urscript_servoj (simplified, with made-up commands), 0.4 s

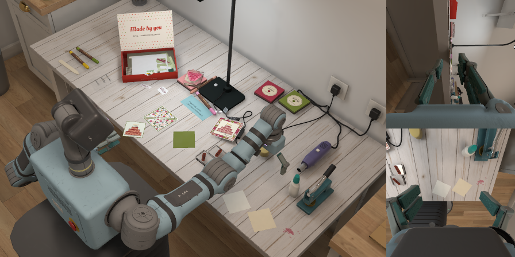R joints 75 0 43 0 -114 0, 569 -212 218, 6 0 -100, 0 -100 0, 120. L joints -26 30 74 12 42 -73, 348 381 2, 100 -9 0, 0 -1 100, 34. Torso joints 304. Camera -310 -784 1527, 46 49 -75, 73 -69 0
right: servoj([1.3082, -0.0009, 0.7438, -0.0014, -1.9896, 0.0019])
right: rq_move(0)
left: servoj([-0.4550, 0.5181, 1.2967, 0.2084, 0.7325, -1.2678])
left: rq_move(183)
set_torso([0.304])

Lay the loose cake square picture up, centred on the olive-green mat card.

right: servoj([1.3102, -0.0009, 0.7380, -0.0012, -1.9866, 0.0019])
left: servoj([-0.4387, 0.5137, 1.2796, 0.1916, 0.7371, -1.2552])
